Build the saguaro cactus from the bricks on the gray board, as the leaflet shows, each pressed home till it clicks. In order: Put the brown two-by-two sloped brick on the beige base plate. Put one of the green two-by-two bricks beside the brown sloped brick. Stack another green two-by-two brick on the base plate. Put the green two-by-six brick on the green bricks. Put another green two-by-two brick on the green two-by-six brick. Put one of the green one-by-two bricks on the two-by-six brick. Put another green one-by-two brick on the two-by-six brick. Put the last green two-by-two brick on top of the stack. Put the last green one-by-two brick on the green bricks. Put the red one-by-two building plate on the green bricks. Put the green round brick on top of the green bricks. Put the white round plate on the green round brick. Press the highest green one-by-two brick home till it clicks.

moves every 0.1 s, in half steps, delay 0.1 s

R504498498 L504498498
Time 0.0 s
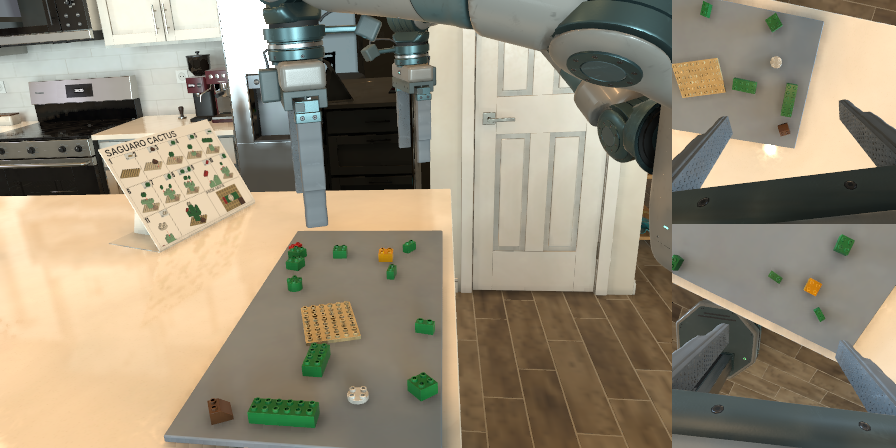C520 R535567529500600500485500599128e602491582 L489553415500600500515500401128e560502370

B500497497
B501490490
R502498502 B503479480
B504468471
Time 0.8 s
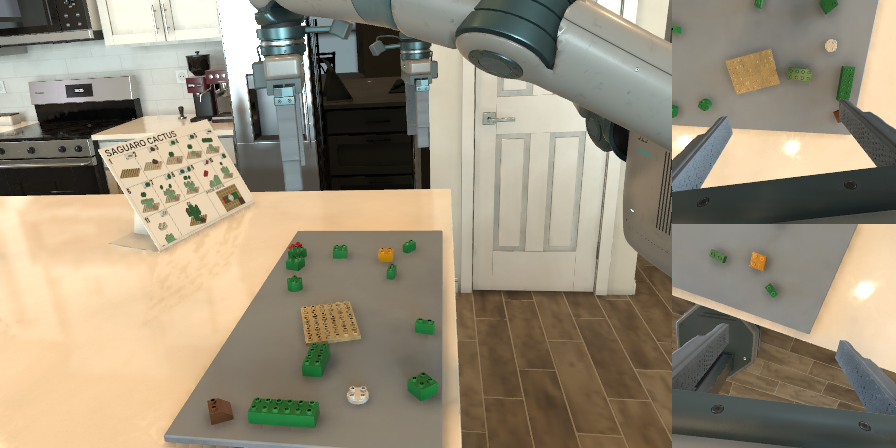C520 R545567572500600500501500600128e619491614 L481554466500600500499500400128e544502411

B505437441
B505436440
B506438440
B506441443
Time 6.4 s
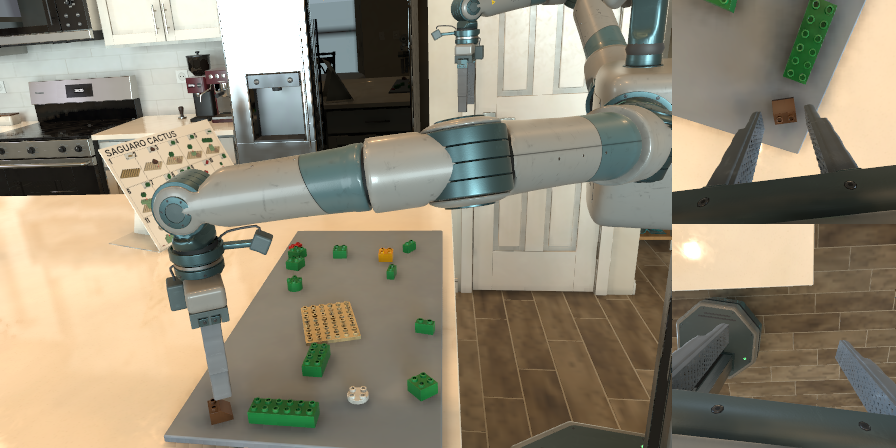C520 R590566657500600500536500593128e674491671 L451618414500600501531500405049e536541409

hold
hold
L504498499500498500500
hold
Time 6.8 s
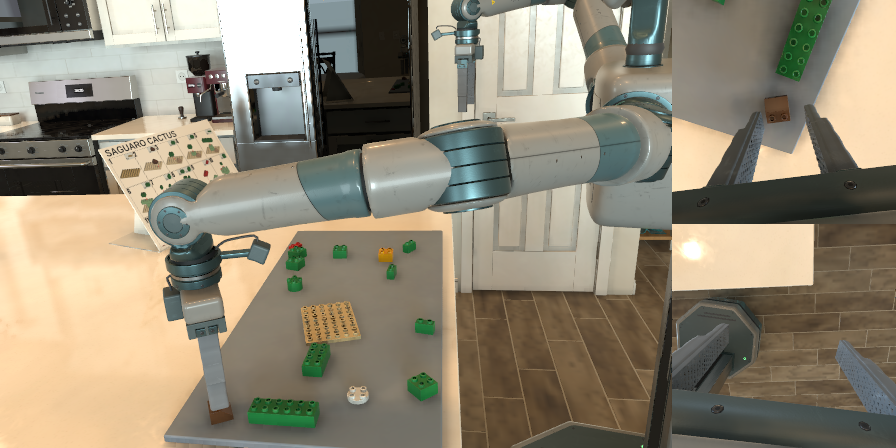C520 R590566657500600500536500593128e674491671 L450619413500600500531500405049e535542409

hold
L501510508
L498522514500502500500
L498534516
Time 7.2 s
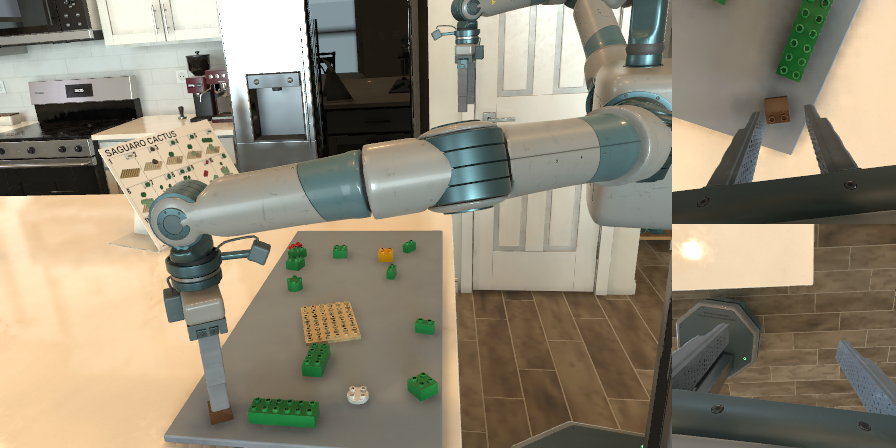C520 R590566657500600500536500593128e674491671 L450621413500600500532500405049e535543410

L498538512
L501534506
L502528502
L502516502
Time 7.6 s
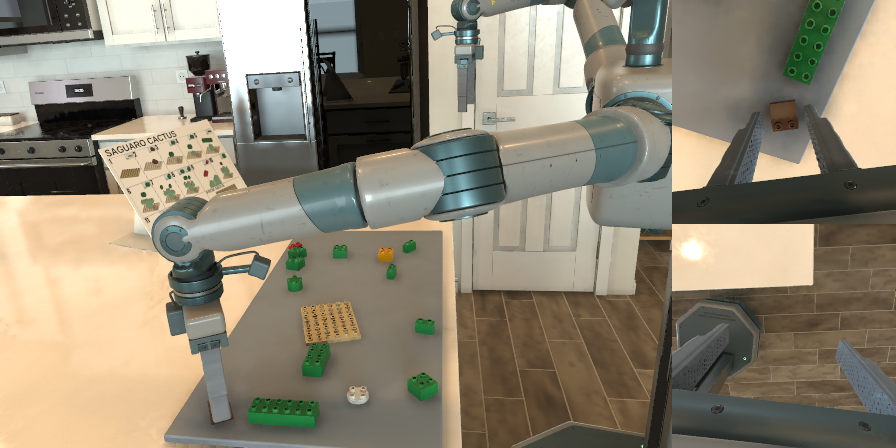C520 R590566657500600500536500593128e674491671 L450627415500600500531500405049e534545411

L504510501
hold
L504500499500500500460
L502496500500500500460
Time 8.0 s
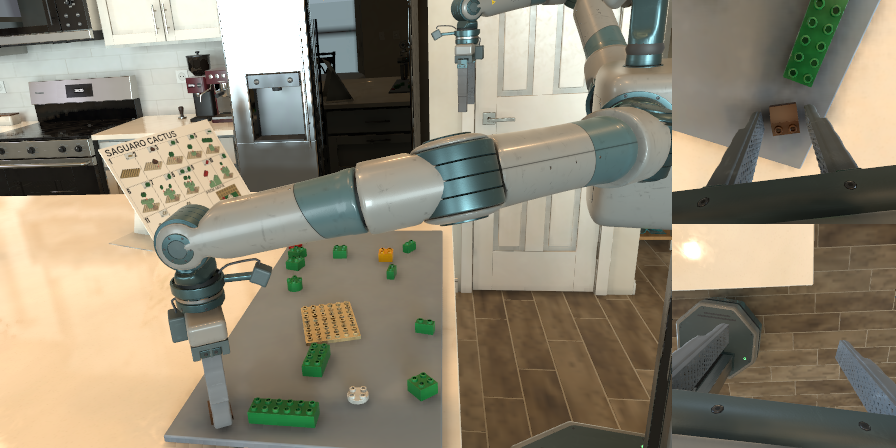C520 R590566657500600500536500593128e674491671 L450628415500600500531500405037e534546411

L502496500500500500463
hold
L504494501
L504482503
L509466511500498500500
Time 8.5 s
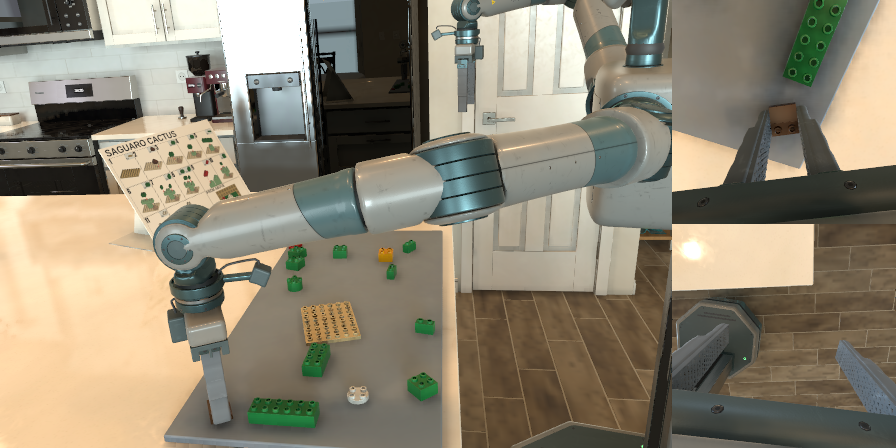C520 R590566657500600500536500593128e674491671 L450628415500600500531500405030e534546411

L525454535500492500500
L542450563500482500500
L558454591500466500500
L566464608500452500500
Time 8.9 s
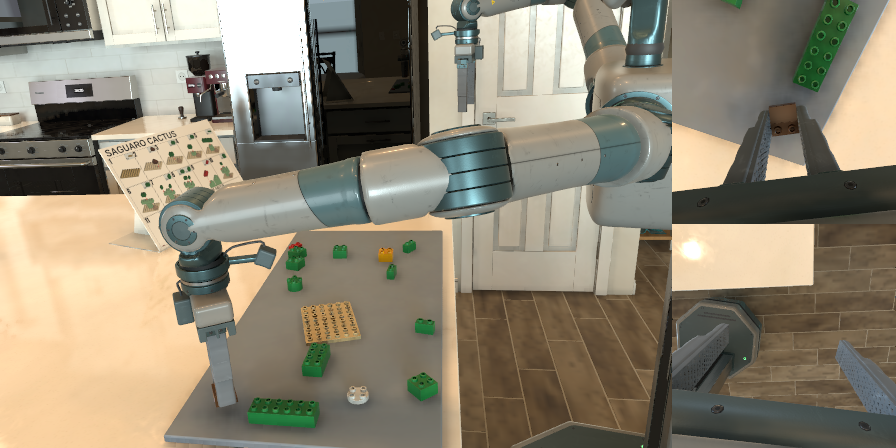C520 R590566657500600500536500593128e674491671 L454621421500600500537500407030e538541406

L572476618500440498500
L574486620502436498500
L576492619502434498500
L576496621502434500500e501484504
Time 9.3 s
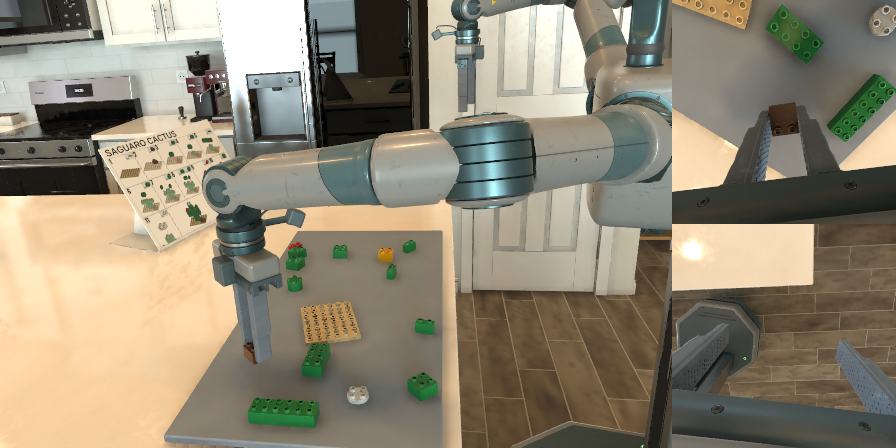C520 R590566657500600500536500593128e674491671 L465618440500600499565499424030e541539403

L576498621502434500500e492484513
L576500621502434500500e485482522
L576504621502434498500e480482529
L574508622502434498500e474484536
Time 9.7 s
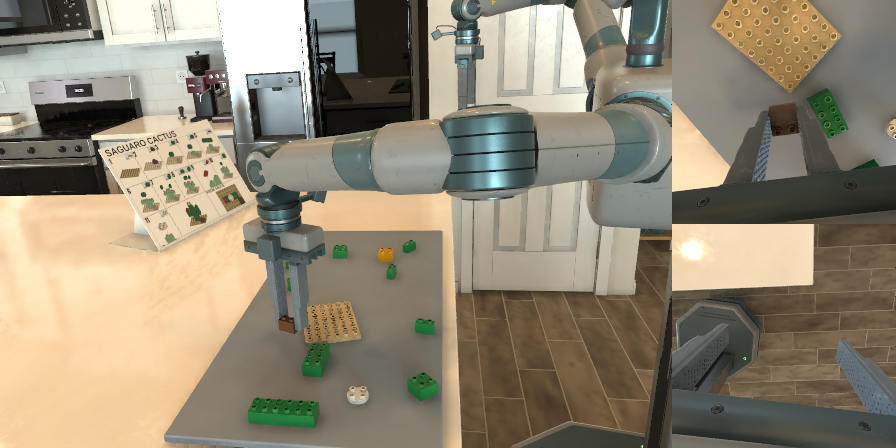C520 R590566657500600500536500593128e674491671 L477618460500600499588500453030e540536405

L571510616502434498500e471482542
L566512606502434500500e471482544
L558510591502438500500
L548510574502442500500
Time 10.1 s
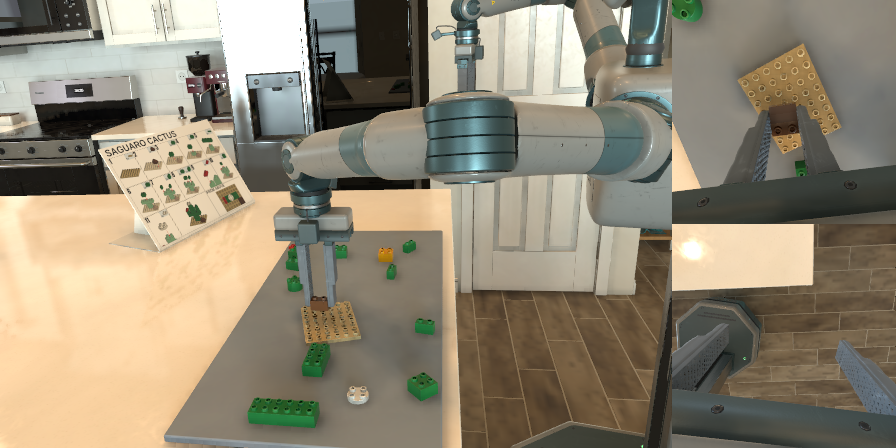C520 R590567657500600500536500593128e674491671 L488620478500600499599500489030e536533412

L535510554502456500500
L525510535502470500500
L514506518
hold
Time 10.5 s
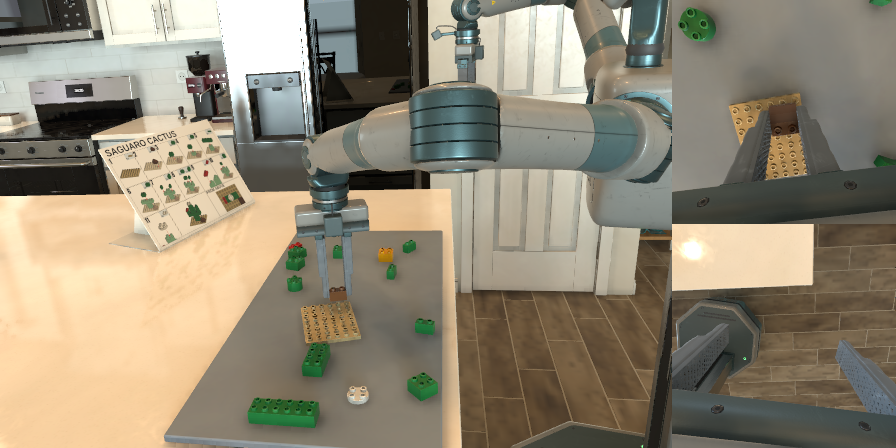C520 R590567657500600500536500593128e674491671 L493622487500600500599500513030e533532415

L502500502500498500500
hold
L502498500
hold
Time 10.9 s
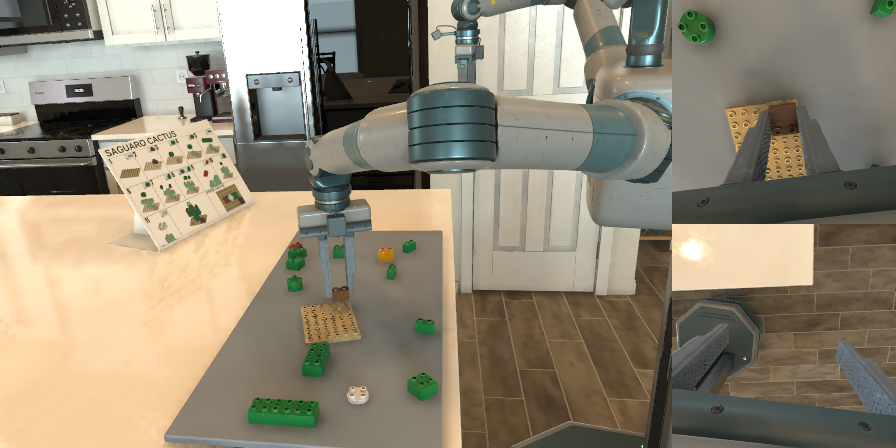C520 R590567657500600500536500593128e674491671 L494622488500600500599500514030e533532415

L504500499
L506504497
L507510495500502500500
L507512495
L505512495
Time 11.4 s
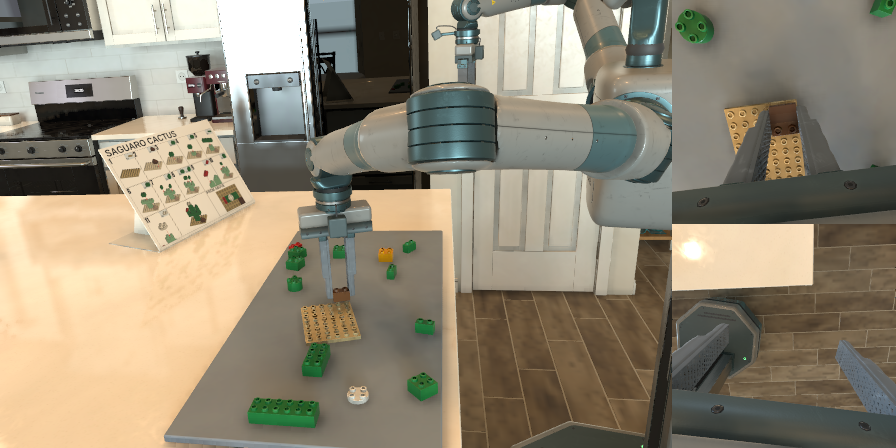C520 R590567657500600500536500593128e674491671 L494623487500600500599500514030e533533415

hold
hold
hold
hold
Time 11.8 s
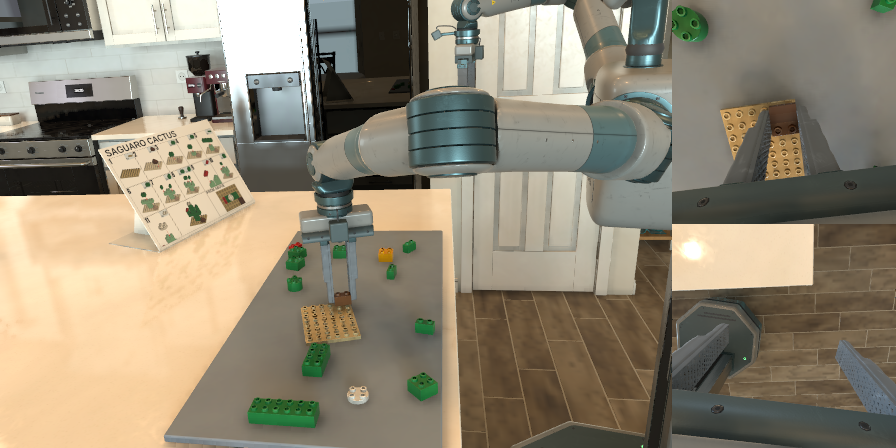C520 R590567657500600500536500593128e674491671 L495624487500600500599500513030e533533415

hold
hold
L504496499
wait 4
L502504498
L500508498
L500510498
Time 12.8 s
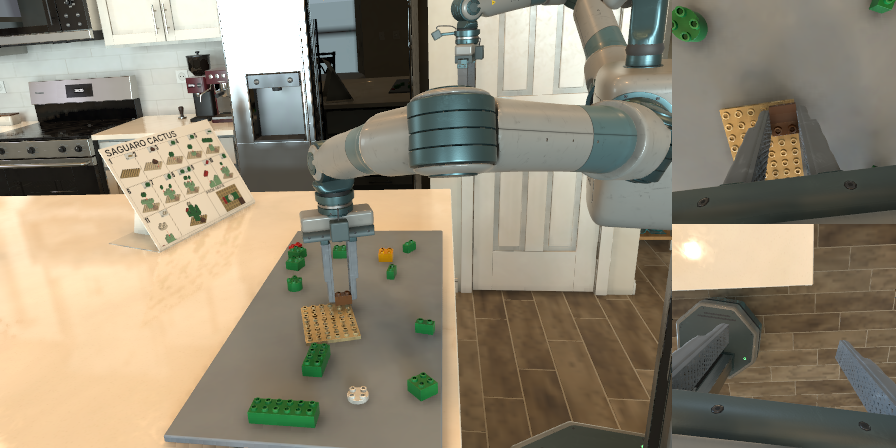C520 R590567657500600500536500593128e674491671 L495624487500600500599500513030e533533415

L500510500
L502510500
L502510500
L502512500
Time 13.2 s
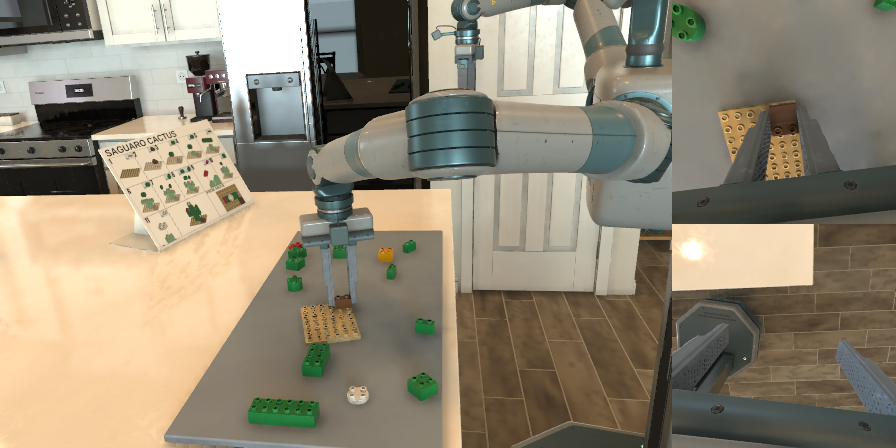C520 R590566657500600500536500593128e674491671 L495626487500600500599500513030e533534415

L502516500
L502516500
hold
hold
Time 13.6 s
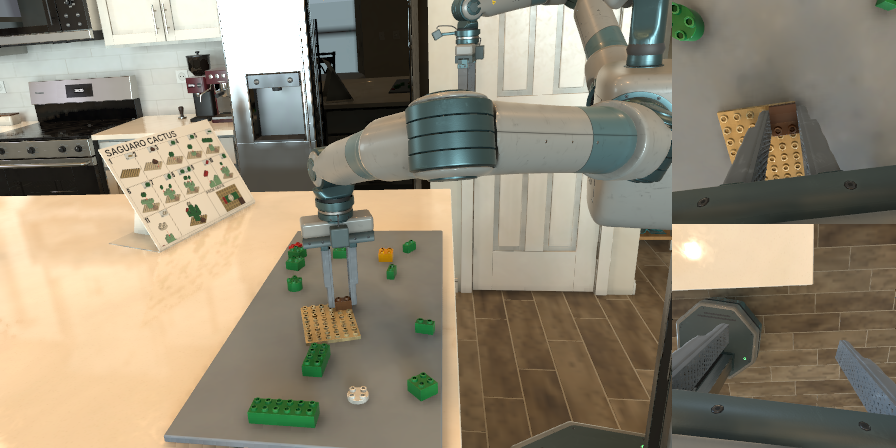C520 R590567657500600500536500593128e674491671 L495627487500600500599500513030e533535415

L502504498
L502500498500500500519
L502498498
hold
hold
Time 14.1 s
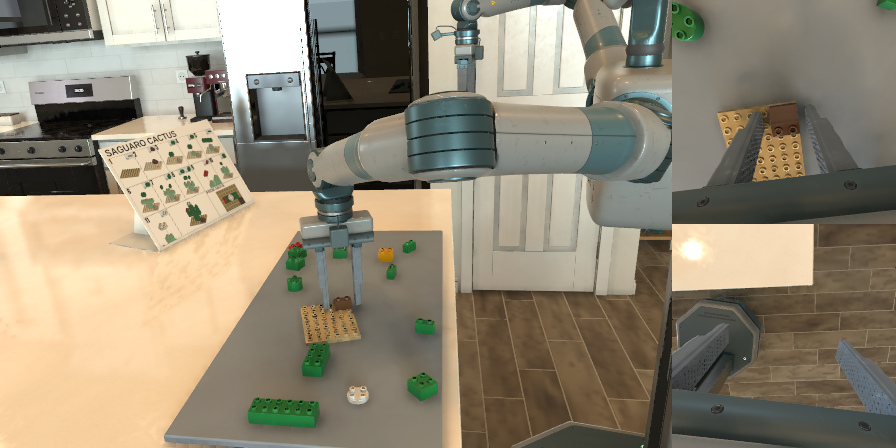C520 R590567657500600500536500593128e674491671 L494627487500600500599500513049e533535415

L504492499
L502480502
L499466508500502500500
L484458532500506500500e484474534
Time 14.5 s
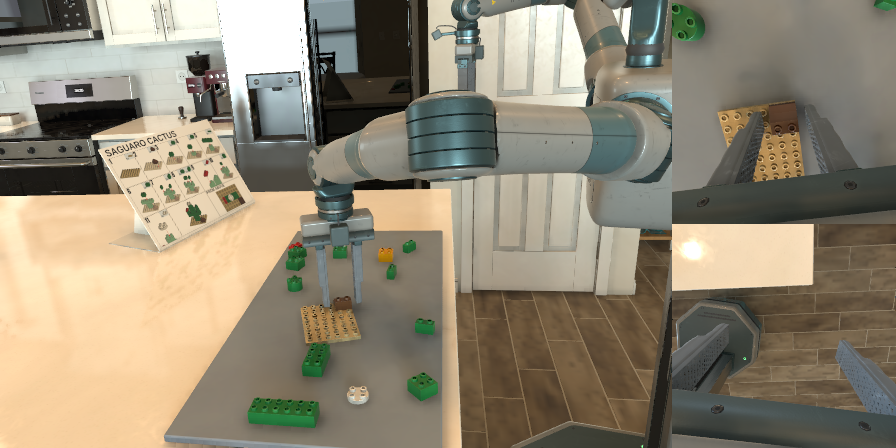C520 R590566657500600500536500593128e674491671 L494625487500600500599500513049e533534415

L467456561500512500500e470468562
L453464589500520500500
L445474608500528500500
L442486616500534500500
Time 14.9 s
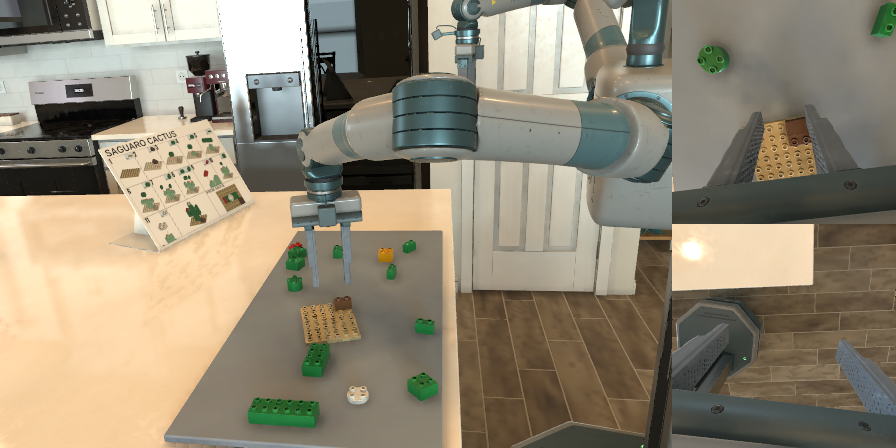C520 R590567657500600500536500593128e674491671 L488619499501600500600499504049e527529427

L439490619500538500500
L439496619502540502500
L438498617502540502500
L444504612502538502500
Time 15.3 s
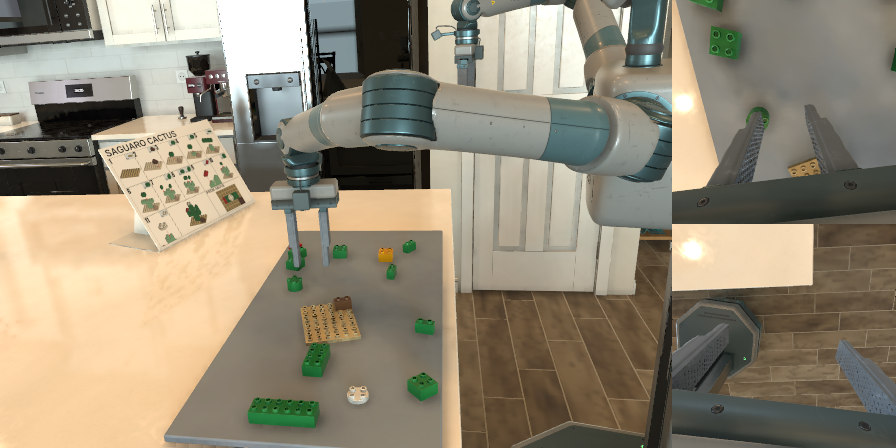C520 R590567657500600500536500593128e674491671 L477618519501600500598499482049e519531448

L447506602500538502500e473522622
L455508588500536502500e482522607
L463508571500534502500e487522590
L474510550500526502500e493518568
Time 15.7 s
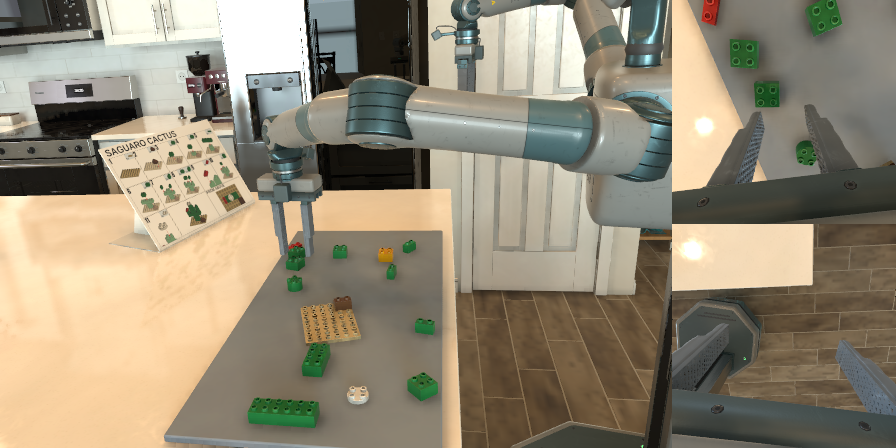C520 R590567657500600500536500593128e674491671 L469619535501600499592499462049e516534466

L484508530502518502500e494516545
L492506515e497510525
L497502504e498510512
hold
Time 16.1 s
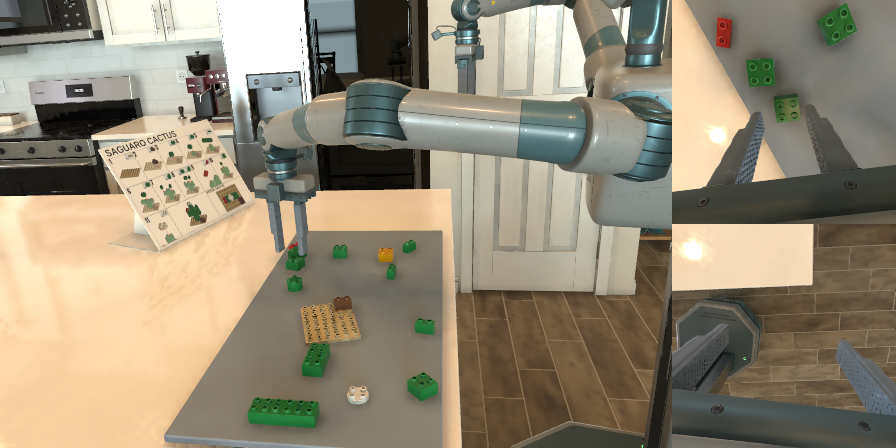C520 R590567657500600500536500593128e674491671 L467621539501600500589499454049e515536471

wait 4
L501498496
hold
hold
hold
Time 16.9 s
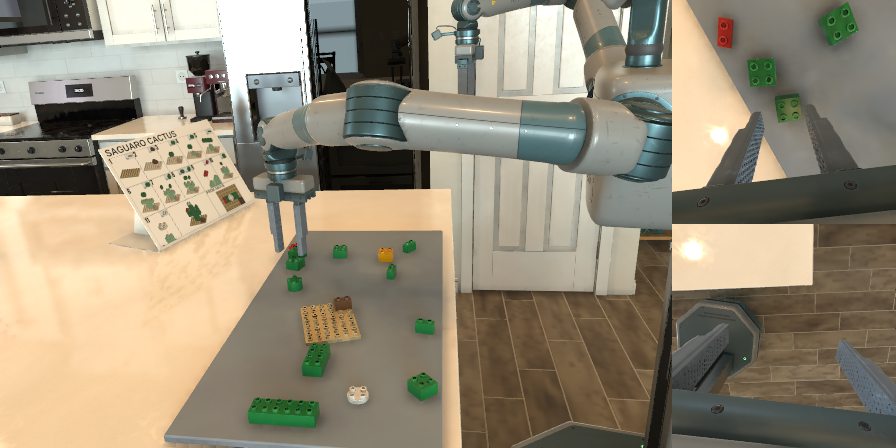C520 R590567657500600500536500593128e674491671 L467621539500600500589500454049e515536470

L508512497
L512526496498502500500
L513536494
L509536495
L505526495500502502500
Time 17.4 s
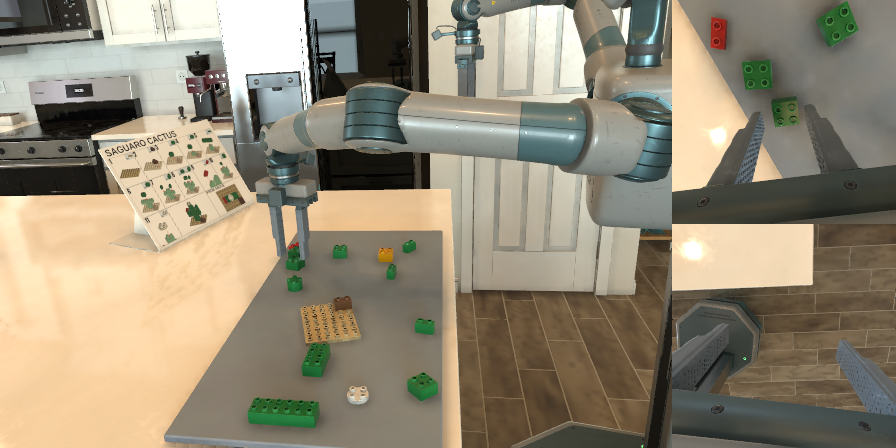C520 R590567657500600500536500593128e674491671 L468625539500600499589499454049e515538470

L504518498
hold
L502504498
hold
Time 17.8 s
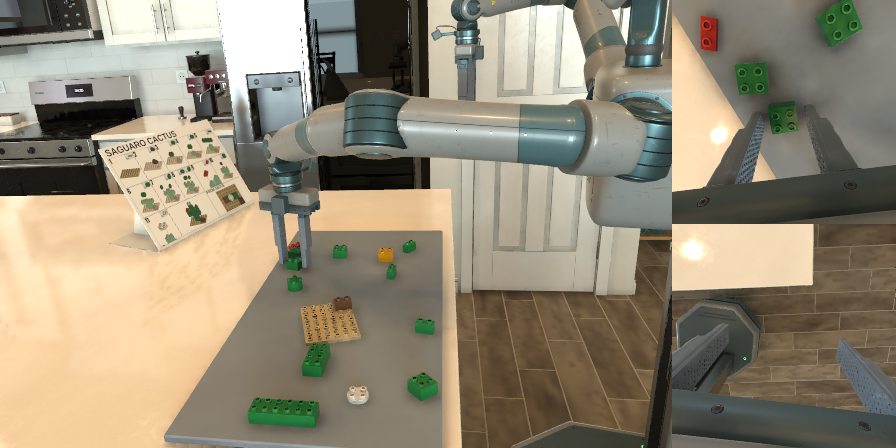C520 R590567657500600500536500593128e674491671 L468628539500600499588500453049e515539470

L502500498500500500460
L502498498500500500460
L502498498500500500463
hold
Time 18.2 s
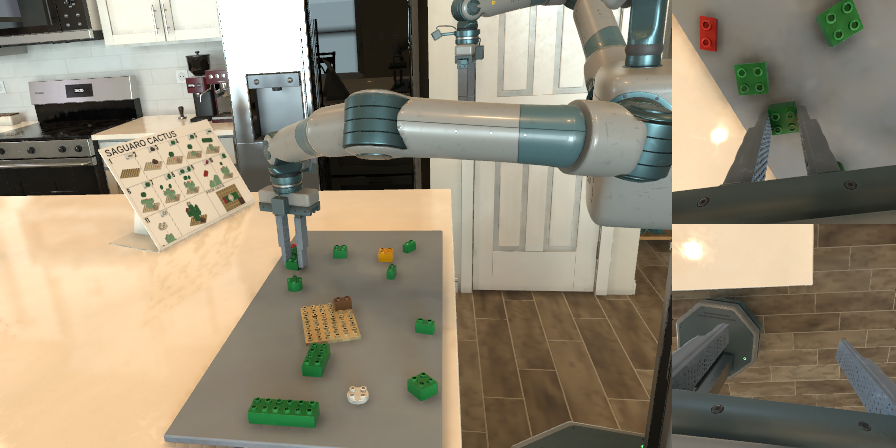C520 R590567657500600500536500593128e674491671 L468628539500600499588500453030e515539470

L501496496
L503486492
L507472479
L516458452502496500500
L525452424502490500500
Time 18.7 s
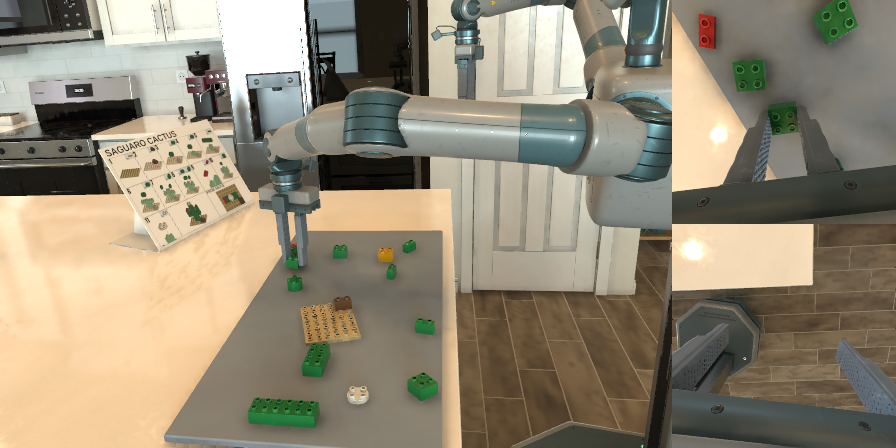C520 R590567657500600500536500593128e674491671 L469625536499600499588500453030e515537466

L531450397500482498500
L537452382500474498500
L538454376500470498500e534466385
L540458374500468498500
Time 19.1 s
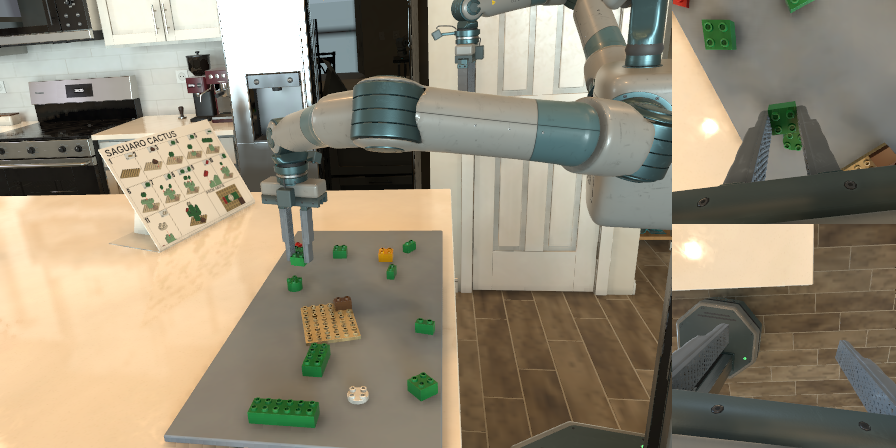C520 R590567657500600500536500593128e674491671 L474617519499600500594501465030e519531448

L542464372500466498500
L544470369500466498500
L544478369500466498500
L542488370500466498500
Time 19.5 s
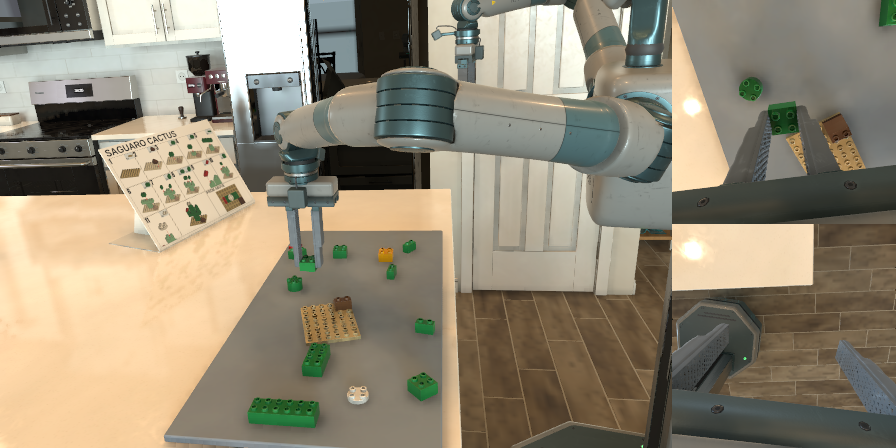C520 R590567657500600500536500593128e674491671 L481612498500600500599501483030e527529427

L540504376498466498500e556510400
L538520384498466498500
L531536409498468500500
L522546435500472500500
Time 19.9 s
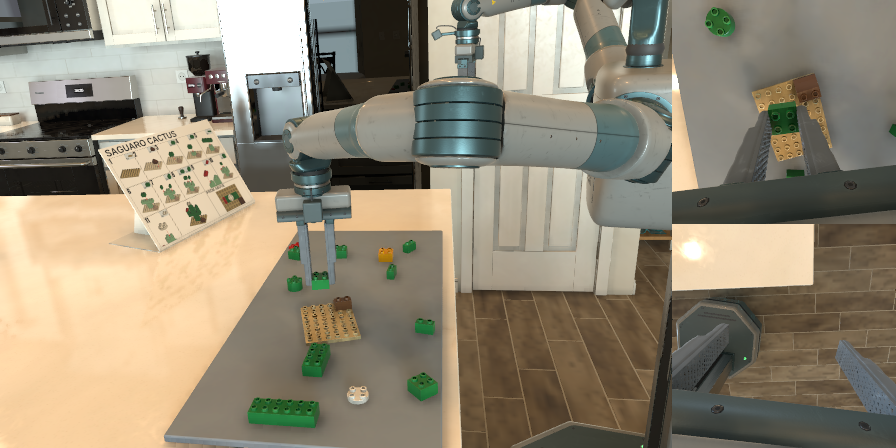C520 R590566657500600500536500593128e674491671 L487614478500600500600500502030e537531411

L513546462500478500500
L508540481500486500500
L503524494
hold
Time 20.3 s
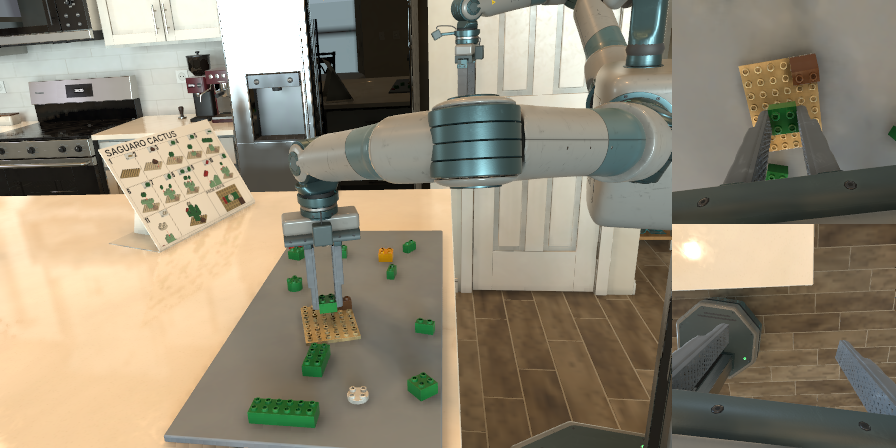C520 R590567657500600500536500593128e674491671 L488621474500600500599500512030e538535407

L502502500500498500500
hold
L502498500
hold
hold
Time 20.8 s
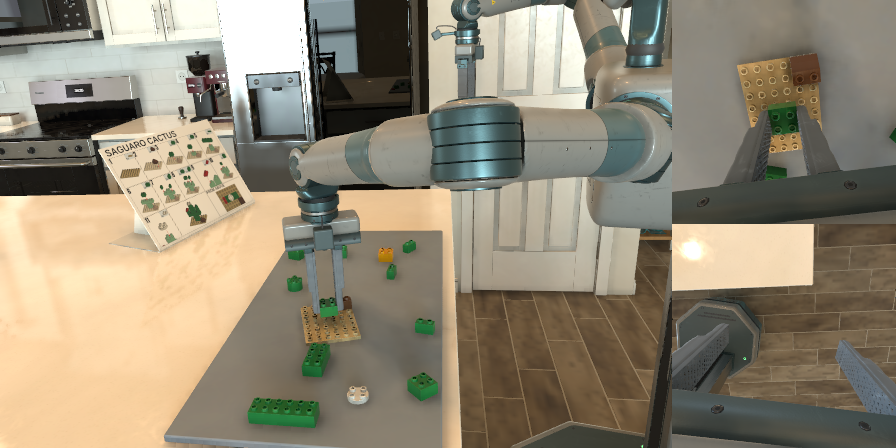C520 R590567657500600500536500593128e674491671 L488622474500600500599500513030e538535407

hold
L502498502
hold
L502498502
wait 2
L502504500
L502512500
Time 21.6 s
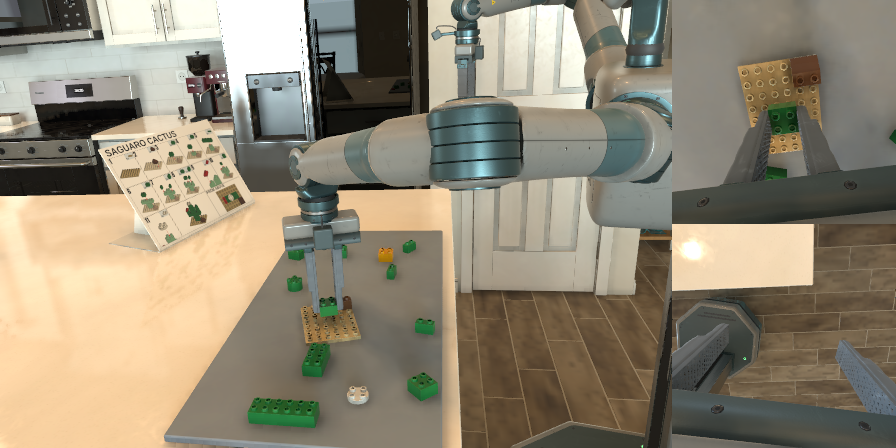C520 R590567657500600500536500593128e674491671 L488622474500600500599500513030e538535408

L502516500
L502518500
L502514500
L502512498
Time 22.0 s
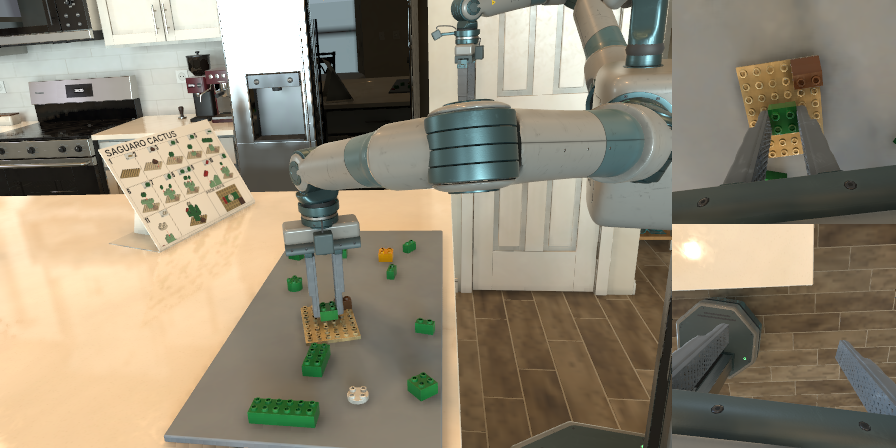C520 R590567657500600500536500593128e674491671 L488625474500600500599500513030e538537408

L502510500
L502510500
L502514500
L502518500
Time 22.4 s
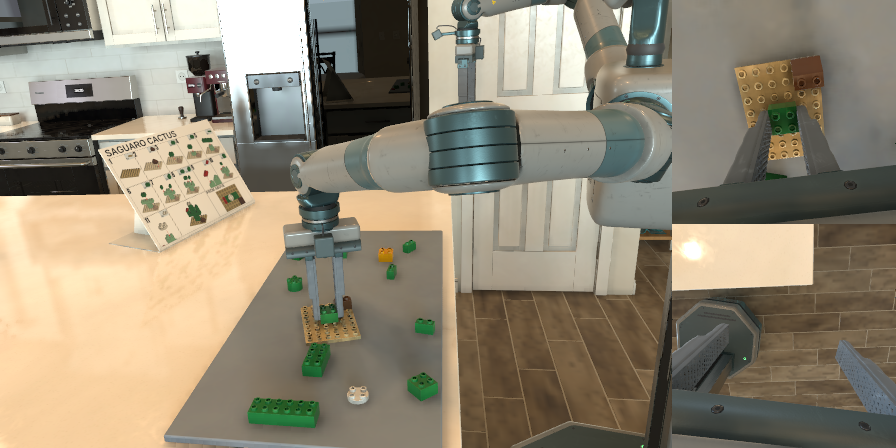C520 R590566657500600500536500593128e674491671 L488626474500600499599500513030e537537408

hold
hold
hold
L502502498e502498498
L502490498e504492498
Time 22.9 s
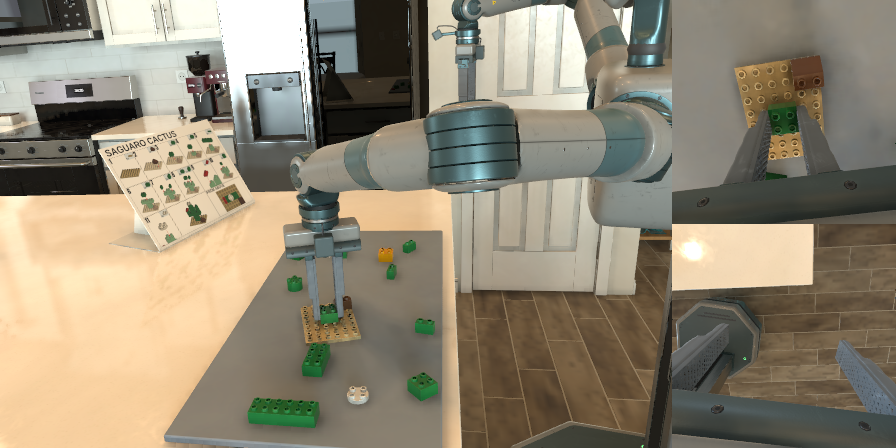C520 R590567657500600500536500593128e674491671 L488626474500600499599500513030e537537409

L502486498
hold
L504494499
L504502499
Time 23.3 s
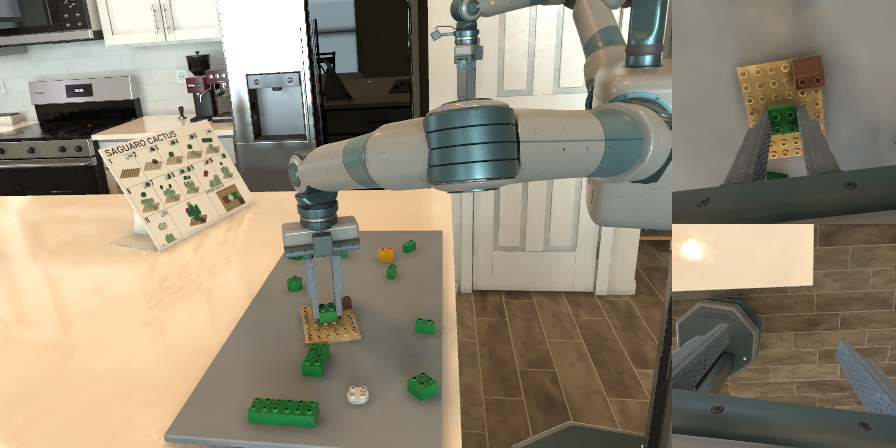C520 R590567657500600500536500593128e674491671 L488624474500600500599500513030e538536408

L502508500
L502510500
L502510498
L502510500
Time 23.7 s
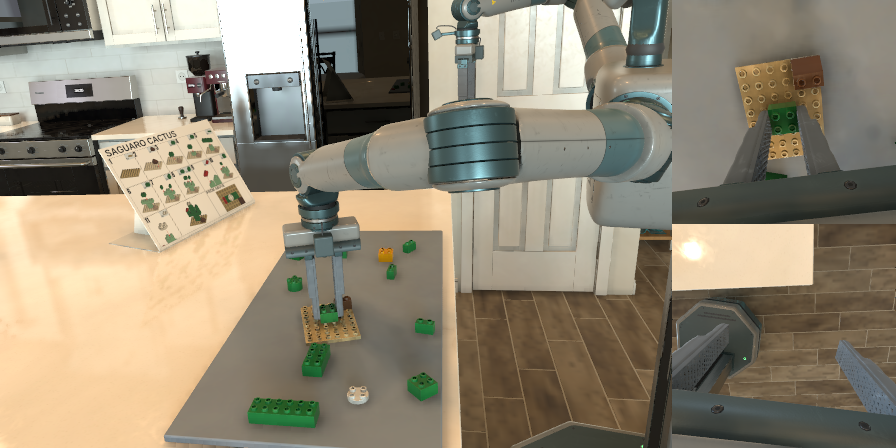C520 R590567657500600500536500593128e674491671 L488626474500600500599500513030e537536408

L502514500
L502516500
hold
hold
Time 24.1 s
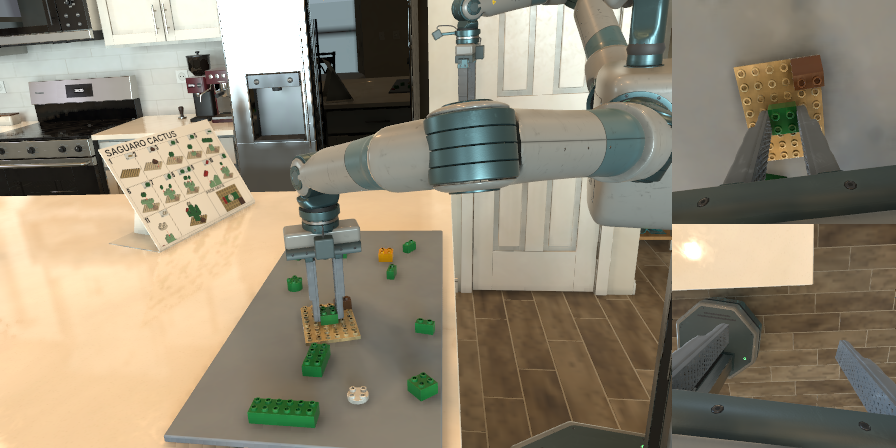C520 R590566657500600500536500593128e674491671 L488627474500600500599500513030e537537408

hold
L502504498
L502498498500500500519
hold
hold
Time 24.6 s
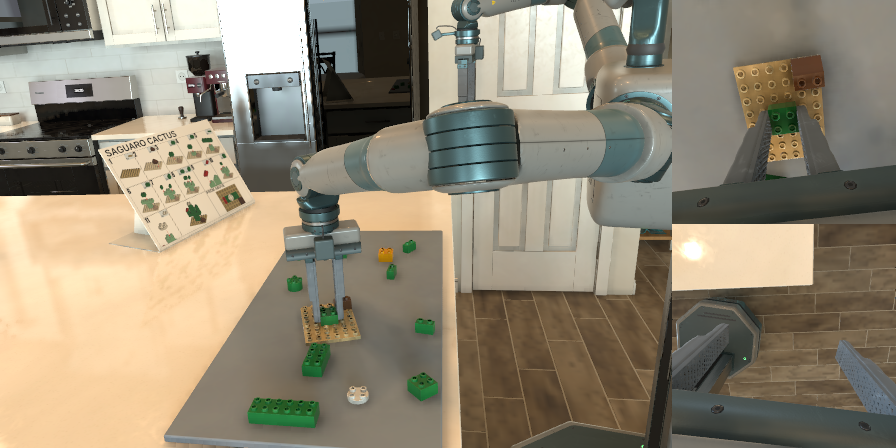C520 R590567657500600500536500593128e674491671 L488627474500600499599500513049e537537408

hold
L504492499
L504478499
L507464493
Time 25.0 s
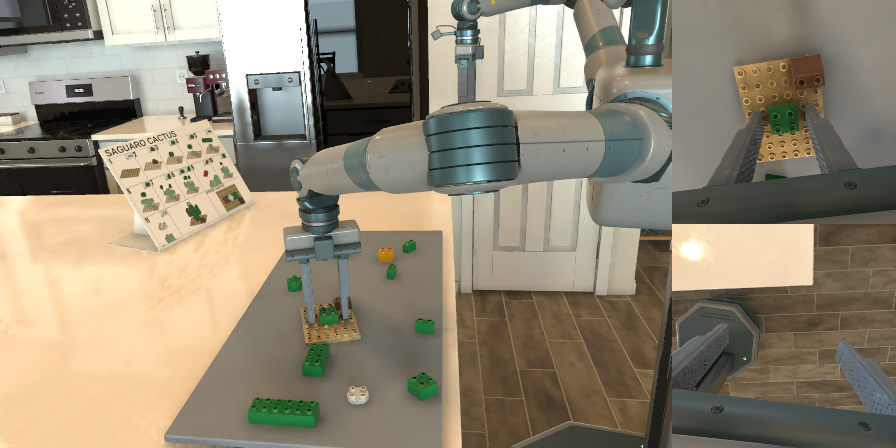C520 R590566657500600500536500593128e674491671 L488626474500600499599500513049e538537408

L524456467500498500500
L544456436500494500500
L563466409500486500500
L575476392500480500500
